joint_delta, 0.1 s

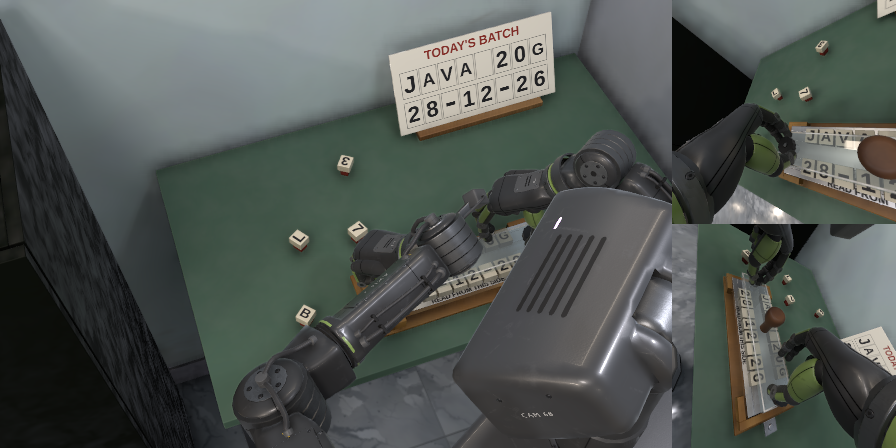R joints -23 36 32 127 60 -82 -22, 317 -376 67, -1 -1 -100, 91 41 -2, 48, tips 17 14 125, 24 77 126, 6 77 126, -10 40 66, -21 39 60. L joints 63 -18 -89 77 26 -99 97, 407 -193 64, 0 1 -100, -99 -12 0, 19, tips 17 -31 123, 24 -64 125, 6 -66 124, -10 -42 57, -22 -42 52. Torso joints 433. Base. Camera -29 304 1130, 43 -40 -81, -73 -68 -5

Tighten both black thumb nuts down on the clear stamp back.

R525515486473502503497495t498505499i500500500m500500500r500500500l501500499 L522541481551522572426485t502465484i497518494m500518492r500499499l500500500 B500500500
